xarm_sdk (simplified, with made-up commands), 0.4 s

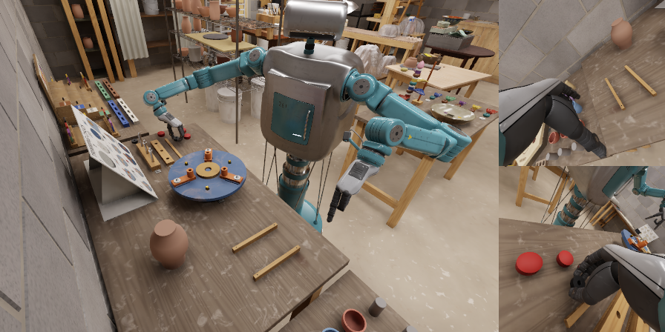R 401 -490 22, 0 0 -100, -31 95 0, 22, tips 15 25 124, 24 61 126, 6 64 125. L 474 387 212, 0 -1 -100, -100 -1 0, 72, tips 15 12 123, 16 -106 124, 6 -44 74. Base. Camera 1003 504 706, -61 -51 -61, -66 75 3
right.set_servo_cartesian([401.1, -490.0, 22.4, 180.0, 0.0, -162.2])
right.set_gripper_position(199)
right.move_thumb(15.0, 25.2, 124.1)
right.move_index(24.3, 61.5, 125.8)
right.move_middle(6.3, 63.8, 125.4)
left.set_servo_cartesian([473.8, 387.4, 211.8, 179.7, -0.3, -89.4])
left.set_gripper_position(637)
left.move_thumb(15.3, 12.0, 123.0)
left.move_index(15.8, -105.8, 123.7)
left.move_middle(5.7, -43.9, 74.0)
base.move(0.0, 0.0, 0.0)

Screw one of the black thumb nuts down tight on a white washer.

right.set_servo_cartesian([407.0, -440.4, 60.2, 179.9, 0.0, -162.2])
right.set_gripper_position(67)
right.move_thumb(16.5, 38.1, 121.7)
right.move_index(23.2, 54.5, 123.9)
right.move_middle(6.3, 58.2, 123.3)
left.set_servo_cartesian([473.7, 387.5, 212.0, 179.7, -0.3, -89.4])
left.set_gripper_position(635)
left.move_thumb(15.6, 11.5, 123.5)
left.move_index(15.8, -105.0, 124.0)
left.move_middle(6.0, -43.8, 74.5)
base.move(0.2, 0.2, 0.0)
